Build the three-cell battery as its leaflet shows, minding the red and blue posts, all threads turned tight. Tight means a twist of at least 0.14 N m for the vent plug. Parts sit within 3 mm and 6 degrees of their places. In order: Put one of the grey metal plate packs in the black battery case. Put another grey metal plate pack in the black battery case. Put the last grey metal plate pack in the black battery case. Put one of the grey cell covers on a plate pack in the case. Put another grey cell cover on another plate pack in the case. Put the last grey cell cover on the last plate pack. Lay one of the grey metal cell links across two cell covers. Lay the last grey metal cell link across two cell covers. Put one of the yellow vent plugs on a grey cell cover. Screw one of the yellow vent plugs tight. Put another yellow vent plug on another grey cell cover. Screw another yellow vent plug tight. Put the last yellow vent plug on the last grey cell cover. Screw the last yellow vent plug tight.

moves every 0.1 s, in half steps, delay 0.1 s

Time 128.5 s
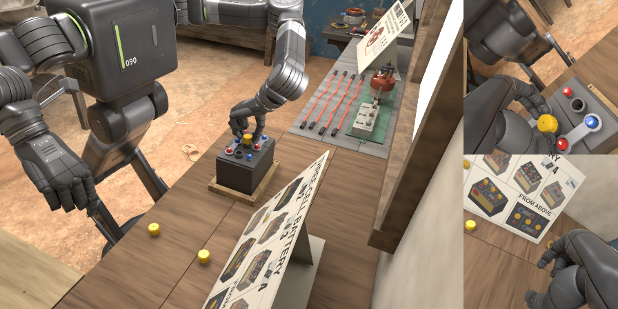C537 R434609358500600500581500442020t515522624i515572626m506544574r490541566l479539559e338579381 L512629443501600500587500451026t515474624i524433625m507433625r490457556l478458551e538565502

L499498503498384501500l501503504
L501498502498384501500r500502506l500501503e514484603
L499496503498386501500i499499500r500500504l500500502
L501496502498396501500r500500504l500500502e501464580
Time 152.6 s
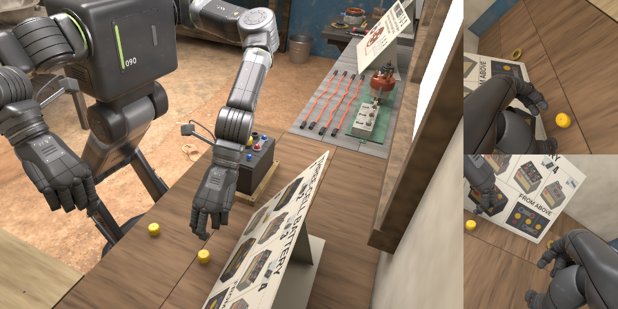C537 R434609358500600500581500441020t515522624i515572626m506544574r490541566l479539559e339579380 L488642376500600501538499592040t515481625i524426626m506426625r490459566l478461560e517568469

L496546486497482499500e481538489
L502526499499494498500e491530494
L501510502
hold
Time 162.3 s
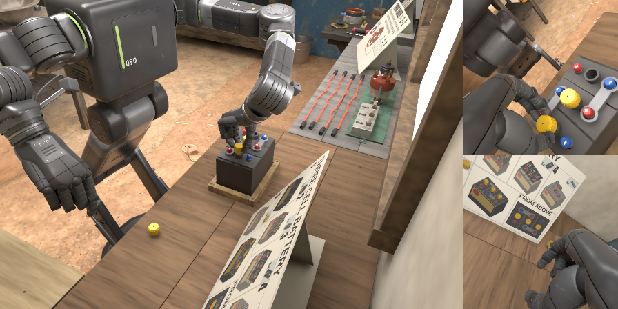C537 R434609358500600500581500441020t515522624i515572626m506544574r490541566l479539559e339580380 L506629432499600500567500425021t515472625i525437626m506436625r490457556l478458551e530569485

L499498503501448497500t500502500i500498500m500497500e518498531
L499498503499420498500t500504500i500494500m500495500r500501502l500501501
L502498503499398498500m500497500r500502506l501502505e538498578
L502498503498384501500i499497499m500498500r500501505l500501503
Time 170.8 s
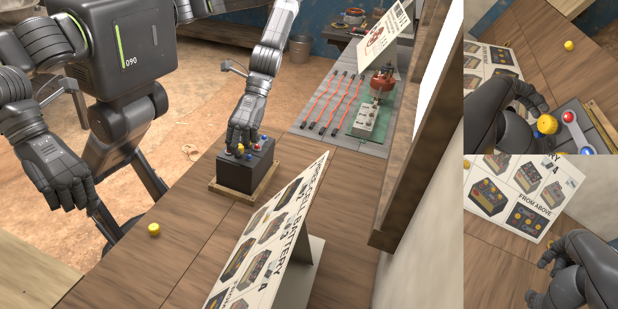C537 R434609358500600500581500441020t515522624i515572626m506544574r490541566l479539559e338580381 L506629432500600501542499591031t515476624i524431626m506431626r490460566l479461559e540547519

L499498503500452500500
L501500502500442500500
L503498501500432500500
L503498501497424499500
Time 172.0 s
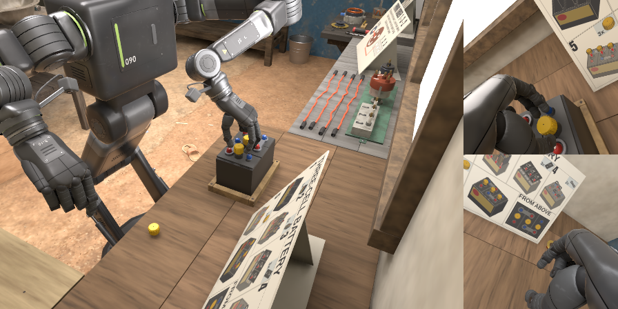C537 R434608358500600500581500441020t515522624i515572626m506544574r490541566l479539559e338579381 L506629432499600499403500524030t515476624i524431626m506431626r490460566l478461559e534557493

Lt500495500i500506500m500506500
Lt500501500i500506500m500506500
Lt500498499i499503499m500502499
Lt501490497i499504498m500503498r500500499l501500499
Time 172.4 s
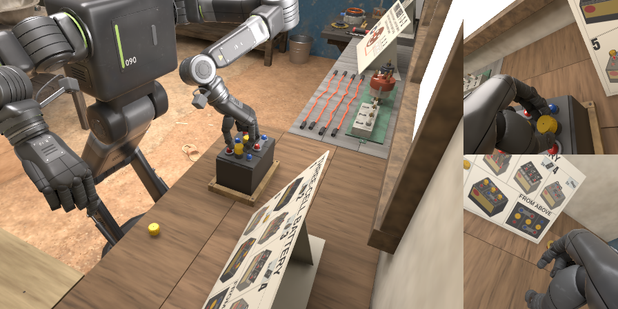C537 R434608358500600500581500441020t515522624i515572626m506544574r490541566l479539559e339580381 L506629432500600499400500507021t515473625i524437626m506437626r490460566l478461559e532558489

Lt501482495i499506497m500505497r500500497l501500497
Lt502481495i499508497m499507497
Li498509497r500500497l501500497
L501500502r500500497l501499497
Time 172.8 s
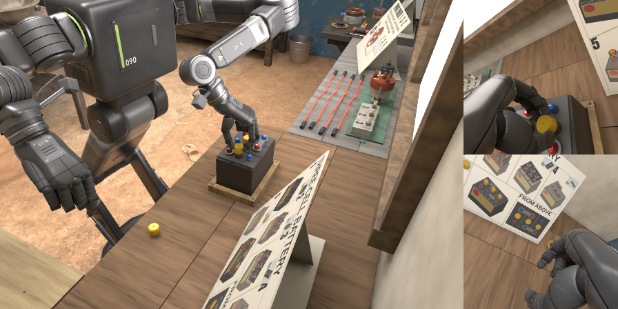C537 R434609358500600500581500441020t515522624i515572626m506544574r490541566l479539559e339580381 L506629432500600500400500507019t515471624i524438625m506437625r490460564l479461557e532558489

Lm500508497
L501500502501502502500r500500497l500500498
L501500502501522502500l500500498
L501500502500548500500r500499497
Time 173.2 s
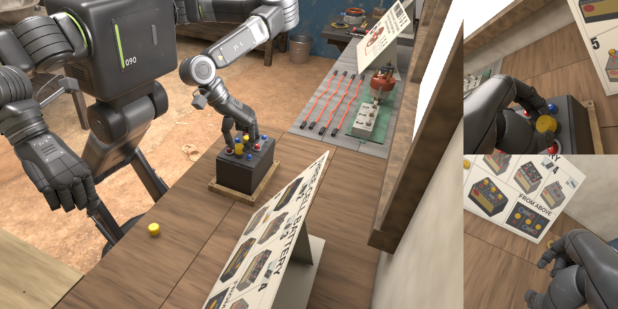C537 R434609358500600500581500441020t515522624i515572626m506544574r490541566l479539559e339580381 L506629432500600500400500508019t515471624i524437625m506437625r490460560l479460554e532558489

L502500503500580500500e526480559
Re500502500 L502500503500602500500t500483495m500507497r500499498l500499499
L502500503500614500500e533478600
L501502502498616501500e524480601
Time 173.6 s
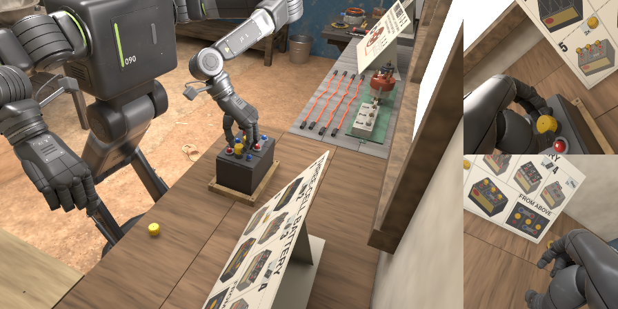C537 R434608358500600500581500441020t515522624i515572626m506544574r490541566l479539559e338579381 L506629432500600501416500554019t516471624i524437625m506438625r490459558l479460552e537555500

L499500503498614501500r500499499l500499499
L499502503501608502500e507472567
L501500502501590502500
L503502501498566501500r499499499e489452505
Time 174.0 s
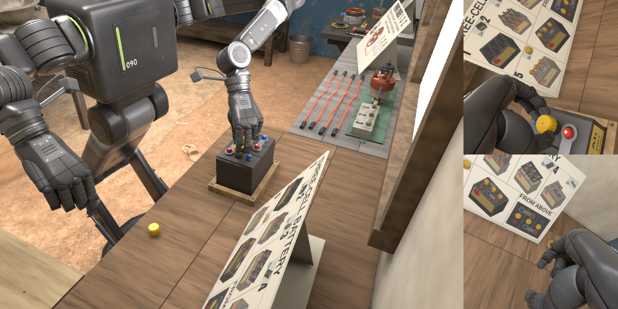C537 R434608358500600500581500441020t515522624i515572626m506544574r490541566l479539559e339580380 L506630432500600501479499598018t515470624i524437625m506437625r490458557l478459551e540550517

L501502502498548501500
L502500503499542503500
L502500503501540502500
L503500501500540500500e504508502
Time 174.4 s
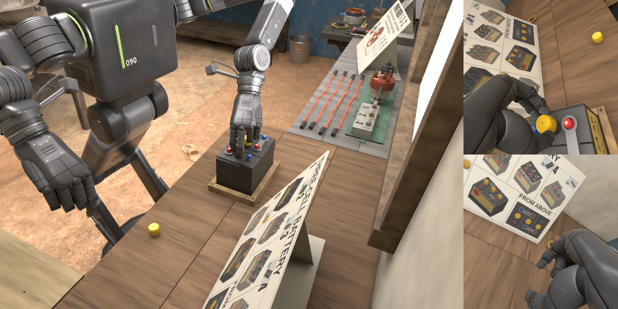C537 R434609358500600500581500441020t515522624i515572626m506544574r490541566l479539559e338580381 L506630432501600501515499599018t515471624i524437625m506437625r490458556l478458551e538540517

L503500501499546498500e525570524
L503500501498554501500e533612533
L504500502500560500500e525612520
L501500502500564500500e514608503
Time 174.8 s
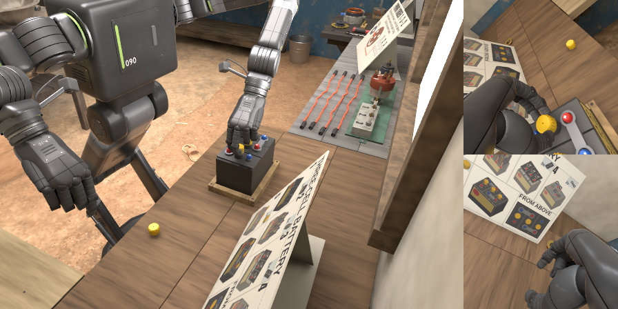C537 R434609358500600500581500441020t515522624i515572626m506544574r490541566l479539559e339580381 L506630432501600500548499588018t515471624i524437625m506437625r490458556l478458551e541550520

L501500502500582500500
L501502502501602502500
L501502502500616500500
L501500502500620500500e474524400
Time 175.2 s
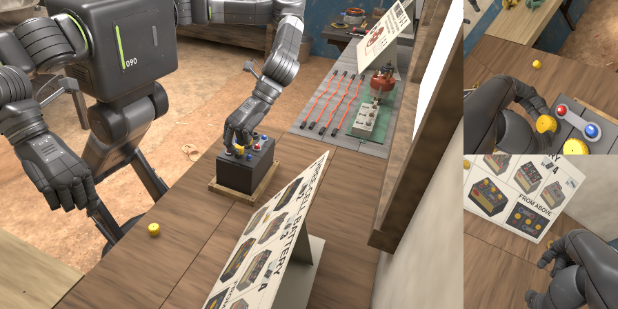C537 R434609358500600500581500441020t515522624i515572626m506544574r490541566l479539559e339580381 L506630432500600501587499550018t515471624i524437625m506437625r490458556l478458551e542568516

L501500502500618500500
L501500502500618500500e461492394
L501502502500618500500e456484398
L501500502501614497500
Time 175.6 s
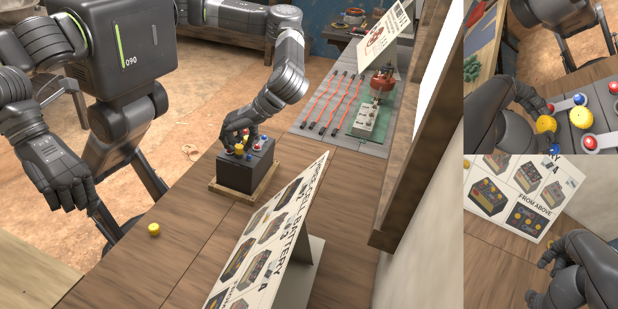C537 R434609358500600500581500441020t515522624i515572626m506544574r490541566l479539559e338579381 L506630432499600500596500471018t515471624i524437625m506437625r490458556l478458551e536571496

L501500502501578497500
hold
hold
hold
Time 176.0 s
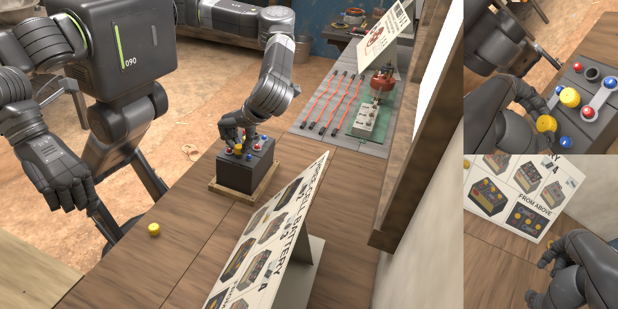C537 R434609358500600500581500441020t515522624i515572626m506544574r490541566l479539559e339579380 L506630432499600500566501425018t515471624i524437625m506437625r490458556l478458551e530570485

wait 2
Lt500487496i499507498m500506498
L501498502t500495499i500503499m500502499
L501498502500496500500t500501500i500499500m500499500
L501496502500486500500t500501500i500499500m500499500
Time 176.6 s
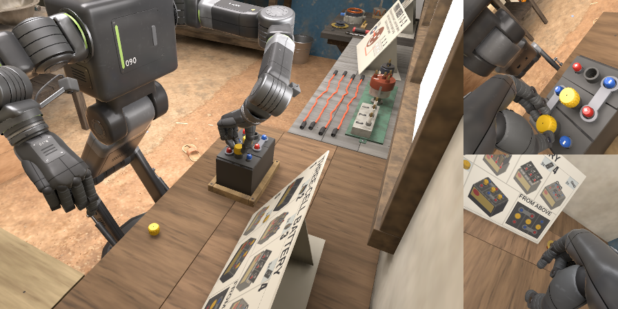C537 R434609358500600500581500441020t515522624i515572626m506544574r490541566l479539559e339579380 L506630432500600500566500425019t515471624i524437625m506437625r490458556l478458551e530570485

L502496503500468500500t500502500i500498500m500498500e511496517
L501498502500448500500t500502500i500498500m500498500
L501498502500420500500t500504500i500495500m500495500r500500501l500500501
L501500502498398501500t500503500r500500503l500501504e538502578
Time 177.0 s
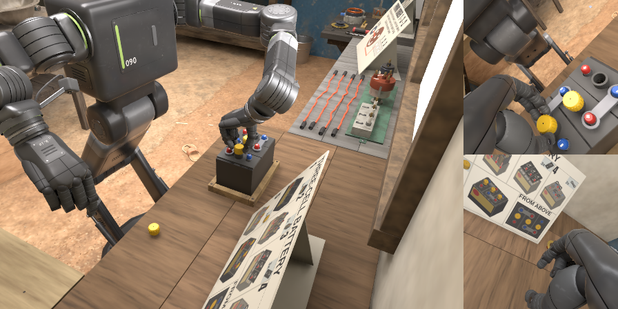C537 R434609358500600500581500441020t515522624i515572626m506544574r490541566l479539559e339579380 L506630432500600500577500436024t515473624i524435625m506435625r490458556l478458551e532569488

L500498504498386501500r500501503l500501503
L500498504500384500500r500502506l501502505
L499496503500382500500r500501504l500500503e528482599
L501498502497384499500r500500504l500500503
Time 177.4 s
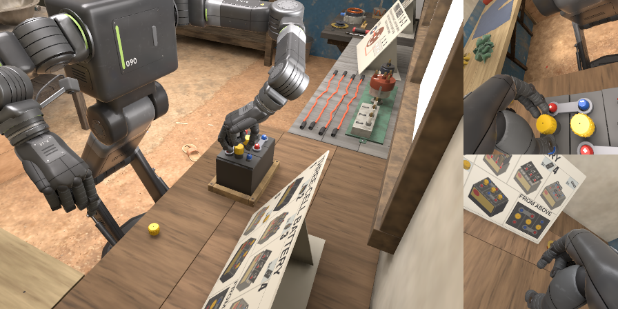C537 R434609358500600500581500441020t515522624i515572626m506544574r490541566l479539559e339580380 L506630432500600501600500500031t515476624i524430626m506430625r490458559l478460554e540570506

L500496500497398499500r500500502e511450569
L499498503497410499500r500500502l501500502e501432547
L501498502498420501500r500500502
L501498502498432501500
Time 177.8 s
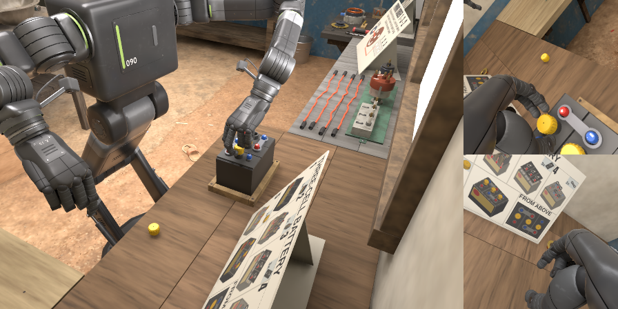C537 R434609358500600500581500441020t515522624i515572626m506544574r490541566l479539559e338580381 L506630432501600501568499574031t515476624i524430626m506430625r490459564l478460558e542560520

L499500503498442501500r500501501l500501501e487432494
L499498503500450500500e482426483
L499498503500450500500
L499498503500446500500l501500500
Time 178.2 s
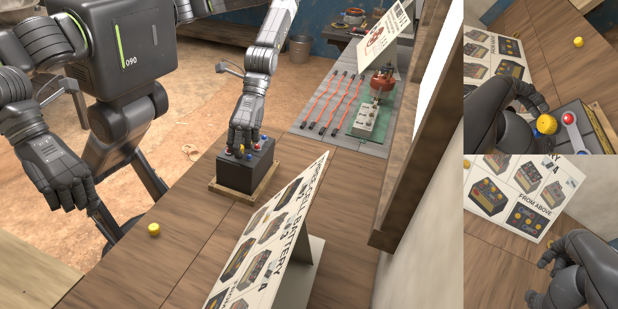C537 R434609358500600500581500441020t515522624i515572626m506544574r490541566l479539559e338580381 L506630432500600500531499595031t515476624i524430626m506430625r490460566l478461559e540546520

L501500502500436500500
L503498501500426500500
L504498500498416501500e503536472
L502498499497402499500
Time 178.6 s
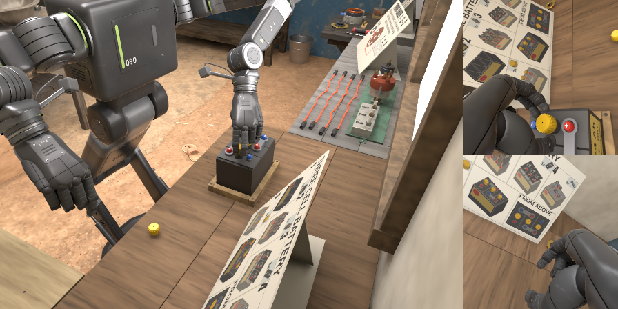C537 R434609358500600500581500441020t515522624i515572626m506544574r490541566l479539559e338579381 L506630432500600501489499599031t515476624i524430626m506430625r490460566l479461559e540549519

L499498498499390498500
L499498498500384500500e476522396
L501500502502382499500
L501500502502382499500e460520397
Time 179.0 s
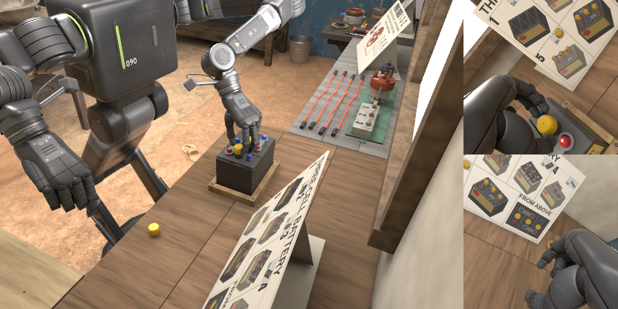C537 R434609358500600500581500441020t515522624i515572626m506544574r490541566l479539559e338580381 L506629432499600499426500567031t515476624i524430626m506430625r490460566l479461559e538555505

L500502504502400499500t500496500i500505500m500505500
L499500503502440499500t500495500
Li500506500m500505500
Lt500496500i500506500m500505500
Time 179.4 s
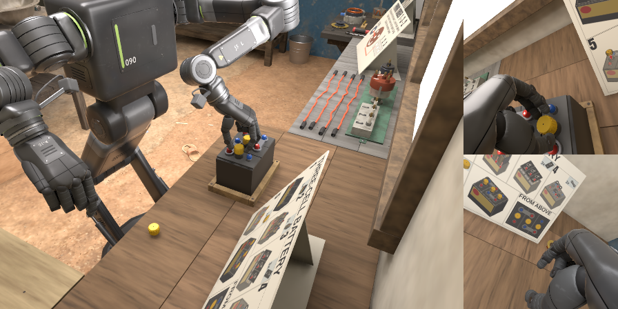C537 R434609358500600500581500441020t515522624i515572626m506544574r490541566l479539559e338579381 L506630432500600499400500508025t515474624i524434626m506434625r490460566l479461559e532559489

Lt500501500i500506500m500506500
Lt501498499i499502499m500501499
L501500502t501490497i499503498m500503498r500500498l500500499
Lt502483496i498506498m500505497r500500497l500500497
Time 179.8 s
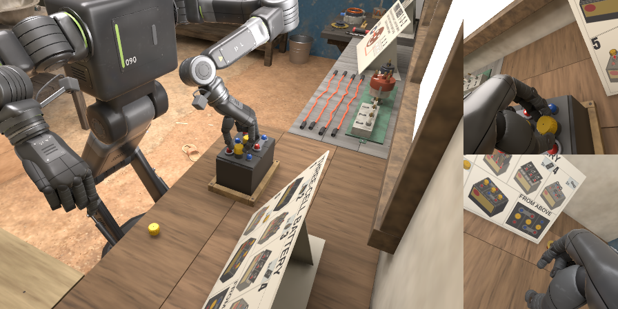C537 R434609358500600500581500441020t515522624i515572626m506544574r490541566l479539559e338579381 L506630432500600500400500507021t515474624i524438626m506437626r490460566l479461559e532559489

Lt502482495i499508498m500507497
Lm500508497r500500497l501499497
Lt501484495i499509497r500500497
L501500502l501499498
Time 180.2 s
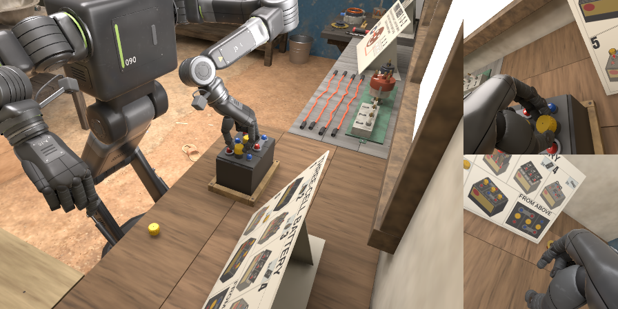C537 R434609358500600500581500441020t515522624i515572626m506544574r490541566l479539559e338579381 L506630432500600500400500507019t515471624i524438626m507437625r490460563l479460556e532559489

L501500502500510500500r500500497l500500498
L501500502500534500500
L501500502500564500500m499508497r500499497l500500498e522480545
Re500506500 L501500502501592502500
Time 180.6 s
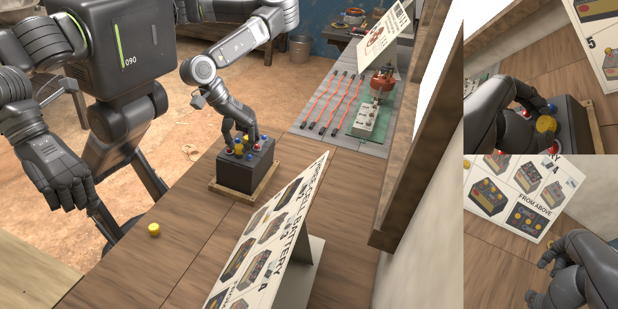C537 R434609358500600500581500441020t515522624i515572626m506544574r490541566l479539559e338579381 L506630432500600500401500516018t515471624i524438625m507437625r490460559l479460554e533558491

L502500503501610502500e534478594
L502502503498618501500r500499499l500499499e532480605
Re498502501 L502500503498616501500
L501502502500610500500
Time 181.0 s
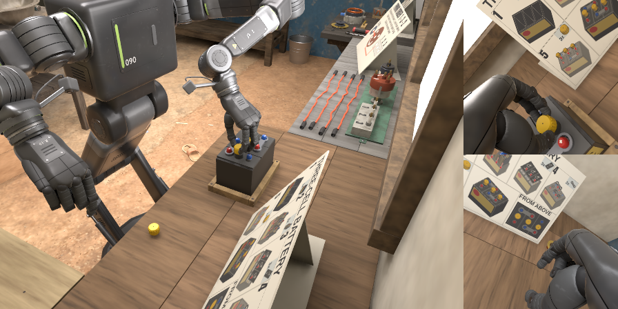C537 R434609358500600500581500441020t515522624i515572626m506544574r490541566l479539559e338579381 L506630432500600501428499569018t515471624i524438625m506437625r490459557l479460552e539554508

L501502502501602502500r500499499l500499499e501466549
L501500502499580503500
L501500502499558503500e487444501
L501502502498544501500e481442486
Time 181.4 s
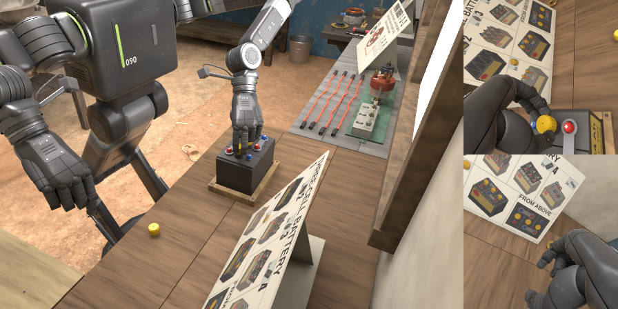C537 R434608358500600500581500441020t515522624i515572626m506544574r490541566l479539559e338579381 L506630432500600501499499600018t515471624i524438625m506437625r490458556l478458551e540547518

L501500502500542500500e482454479
L503500501500542500500e497490495
L504500500498544501500e517546515
L503500501498552501500e529596527
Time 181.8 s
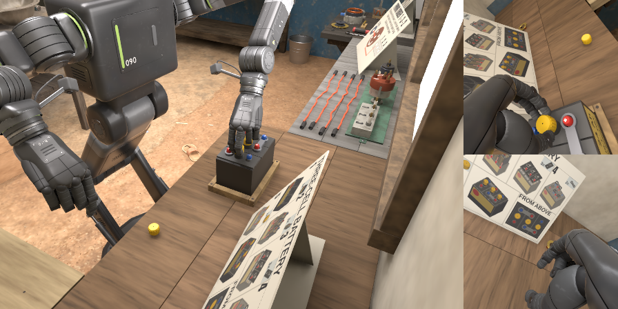C537 R434608358500600500581500441020t515522624i515572626m506544574r490541566l479539559e338579381 L506630432500600501525499597018t515471624i524438625m506437625r490458556l478458551e537539516

L504500502500558500500e528614525
L502500503500560500500e518608513
L501500502500574500500t499483495r499499500e506600484
L501502502500594500500
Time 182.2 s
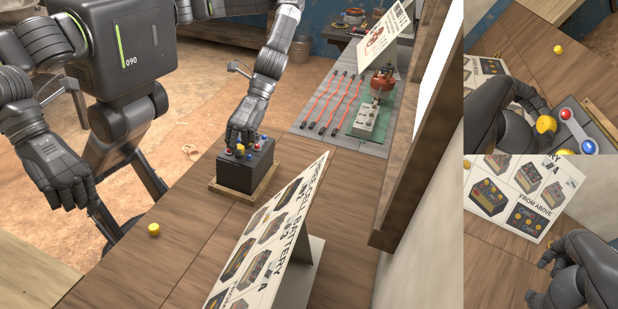C537 R434608358500600500581500442020t515522624i515572626m506544574r490541566l479539559e338580381 L506630432500600500562499578018t516471624i524438625m506437625r490458556l478458551e542559521

L501500502500612500500
L501500502500618500500e478532402
L500500500500618500500
L501500502500618500500e464500395
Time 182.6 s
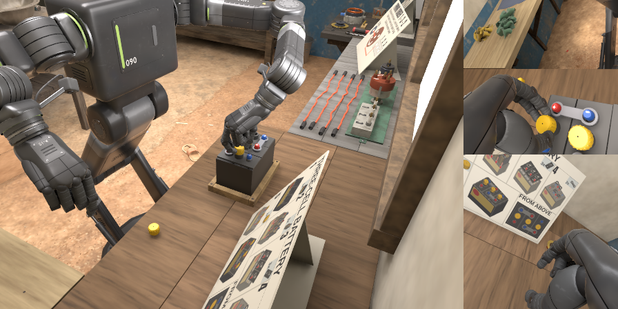C537 R434609358500600500581500441020t515522624i515572626m506544574r490541566l479539559e338580381 L506630432500600500596500528018t514471624i524438625m506437625r490457556l478458551e540571508

L501502502502620499500e456484395
L501500502501618497500
L500500500501594497500e461486428
L499500503501552497500
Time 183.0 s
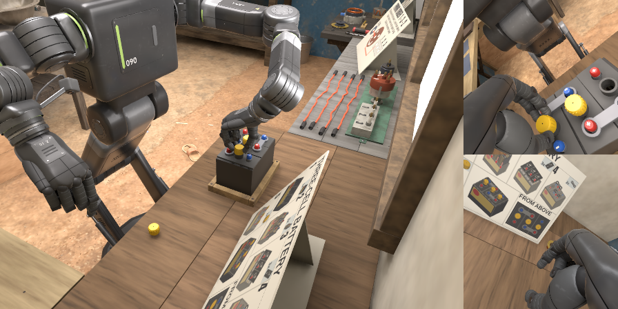C537 R434609358500600500581500441020t515522624i515572626m506544574r490541566l479539559e339579381 L506630432499600499581500442018t514471624i524438625m506437625r490457556l478458551e533570489

L501500502
hold
hold
Lt500487497i499506498m500506498
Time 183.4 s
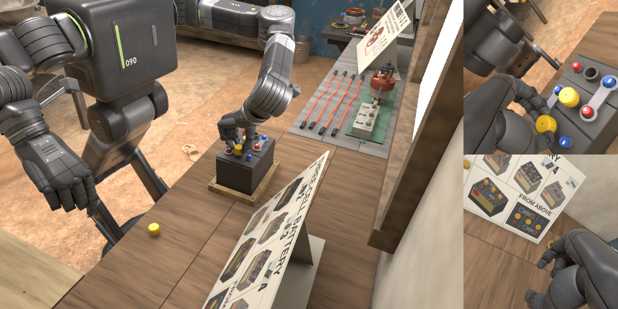C537 R434609358500600500581500441020t515522624i515572626m506544574r490541566l479539559e339579380 L506630432500600500566500425018t514471624i524438625m506437625r490457556l478458551e530569485

L501498502t500496499i499502499m500502499
L501498502500494500500t500501500i500499500m500499500
L501496502500486500500t500501500i500499500m500499500
L501496502500468500500t500502500i500498500m500498500
L501498502500448500500t500502500i500498500m500498500
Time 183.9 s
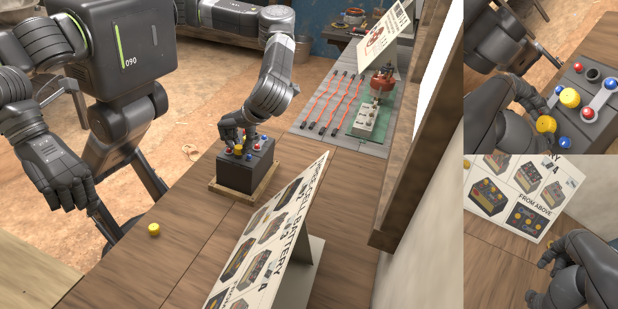C537 R434609358500600500581500441020t515522624i515572626m506544574r490541566l479539559e338579381 L506630432500600500569500428022t514473624i524437625m506435626r490457556l478458551e530569485

L502498503500420500500t500504500i500494500m500495500r500501501l500501501e531502559
L502500503500398500500t500503500m500496500r500500503l500500503
L502498503500386500500r500501504l500501504e539494594
L499498503498384501500t501500500i499499500r501503505l501502506
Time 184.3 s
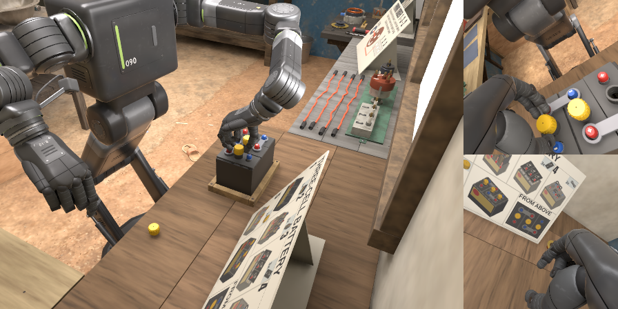C537 R434609358500600500581500441020t515522624i515572626m506544574r490541566l479539559e339580380 L506630432501600501596499471030t514476624i525431625m506431626r490458557l478458552e536570496

L499498503497382499500r500502506e529480600
L499500503498386501500l501500502
L501496502498398501500r500499503l500500502e512456571
L501496502497412499500r500500502e505436544
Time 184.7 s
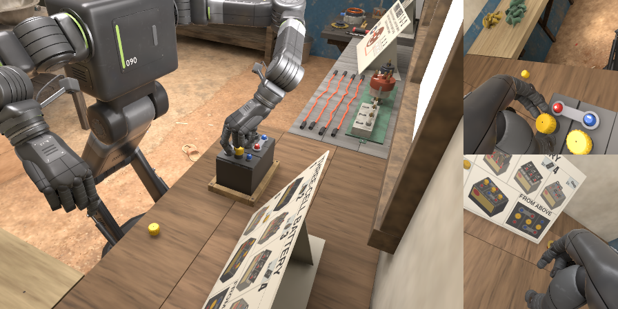C537 R434609358500600500581500441020t515522624i515572626m506544574r490541566l479539559e338580381 L506630432501600501587499549031t515476624i524430625m506430625r490460564l478460558e542567515

L500498500497422499500
L498498501498432501500l501501501e491422508
L499498503498442501500
L502498503500450500500e482428483
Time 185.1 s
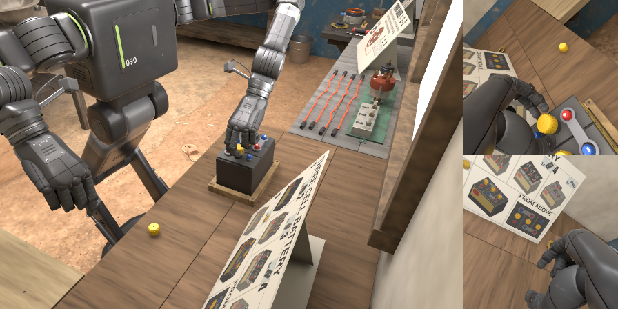C537 R434609358500600500581500441020t515522624i515572626m506544574r490541566l479539559e338580381 L506630432501600500552499585031t515476624i524430625m506430625r490460566l478460559e541554521

L500500504500450500500
L499500503501446502500
L498498501500434500500
L503498501500428500500
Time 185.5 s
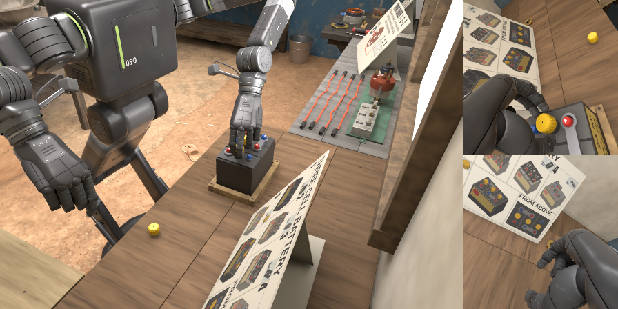C537 R434609358500600500581500441020t515522624i515572626m506544574r490541566l479539559e338580381 L506630432500600501514499599031t515476624i524430625m506430625r490460566l479461560e539545519

L504498500499418498500e505536475
L503498498499402498500
L499498498499388498500e487524413
L499496498500384500500
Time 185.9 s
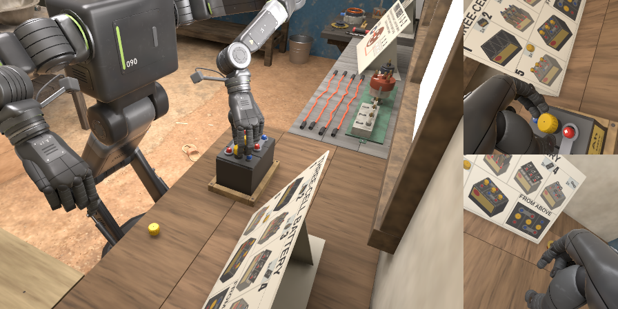C537 R434609358500600500581500441020t515522624i515572626m506544574r490541566l479539559e339581380 L506630432500600501458499591031t515476624i524430625m506430625r490460566l479461560e540553514

L501500502500382500500e467518393
L502502503502384499500
L500500504502404499500t500496500i500505500m500505500
L499500503502446499500
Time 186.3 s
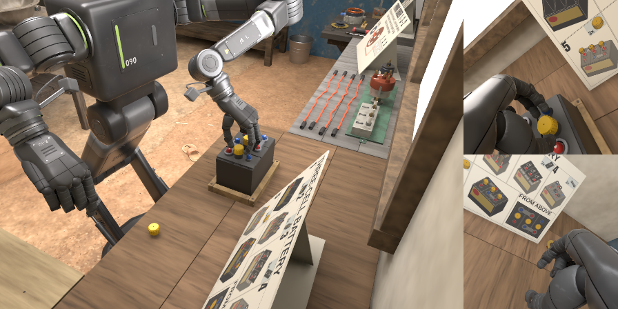C537 R434609358500600500581500441020t515522624i515572626m506544574r490541566l479539559e338579381 L506630432499600499405500532031t515476624i524430625m506430625r490460566l479461560e535557495

Lt500496500i500505500m500505500
Lt500501500i500505500m500505500
Li500505500m500505500
Li500501500m500506500
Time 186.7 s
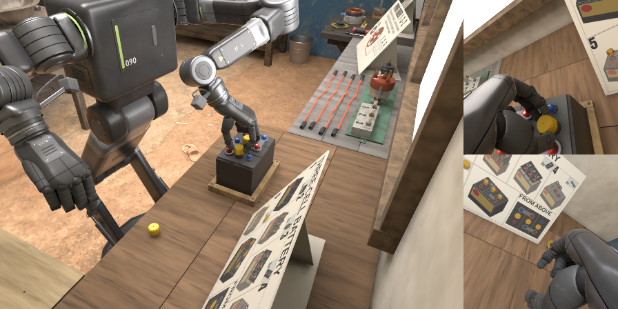C537 R434609358500600500581500441020t515522624i515572626m506544574r490541566l479539559e339579380 L506630432500600499400500509022t515473624i524436626m506436626r490460566l479461560e533560490

Lt501489498i499503499m500503498r500500499l500500499
Lt502478494i499508497m500507496r500500497l500500497
Lt502474492i498511496m500509495l501500497
Lt502481494i499509497m500509496r500500497
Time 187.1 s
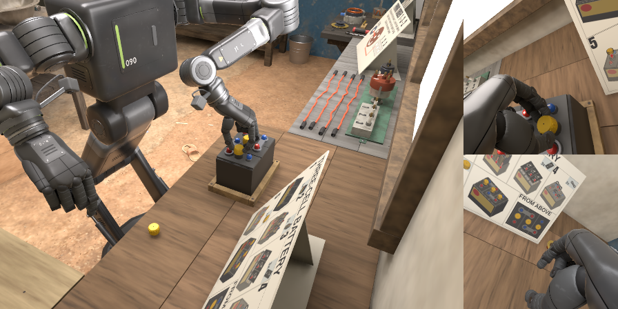C537 R434609358500600500581500441020t515522624i515572626m506544574r490541566l479539559e339579381 L506630432500600500400500509019t515471624i524438625m506438625r490460564l479461558e533560489

L501500502t502480494i498511497m499510496r500500497l501499497
hold
Lt502479493i498511496m499511495r500500497l500500498
Lt502478493r500499497l500500498
L501502502500512500500i498512496l500500498
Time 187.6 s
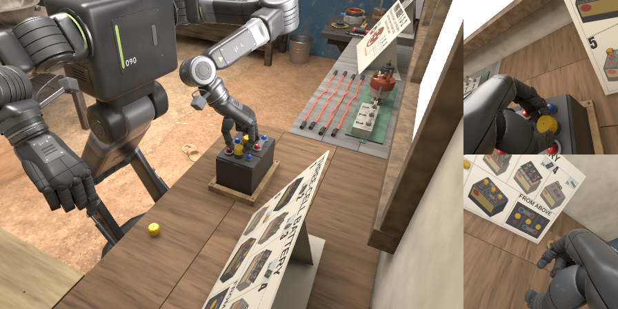C537 R434609358500600500581500441020t515522624i515572626m506544574r490541566l479539559e338579381 L506630432500600500400500509018t515471624i523438626m505438625r490460561l479460555e533560489

L502502503500538500500t502477492r500499498l500499498e511486524
L502502503501568502500t503475491i498513496m500512495r500499498
L502502503501594502500t503473490i498514495m500513494l500499499e527474573
L501502502501610502500r500499499l500499499
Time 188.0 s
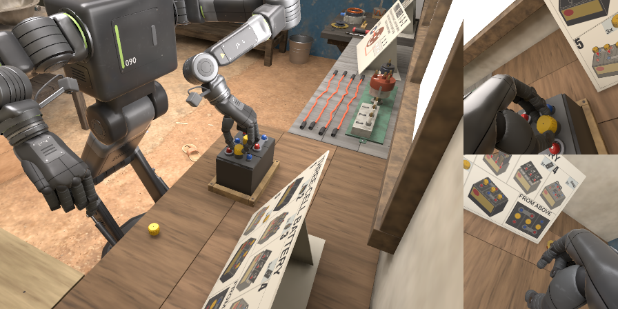C537 R434609358500600500581500441020t515522624i515572626m506544574r490541566l479539559e339579381 L506630432500600500405500532018t515471624i523438625m505439625r490459558l479460552e535558494

L501502502498616501500t502473490e529480600
Re497500502 L501502502498616501500r499499499l500499499
L500502504500612500500
L499504503500600500500e499464543
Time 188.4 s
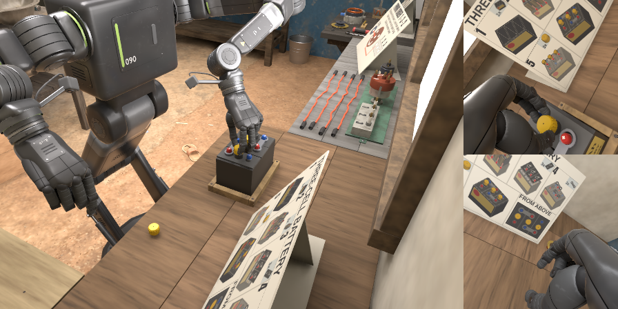C537 R434608358500600500581500442020t515522624i515572626m506544574r490541566l479539559e338579381 L506630432500600501455499589018t516471624i523438625m505439625r490458557l478458551e540553513

L499502503498578501500
L501502502499556503500e486444497
L502502503499544503500
L502502503500542500500
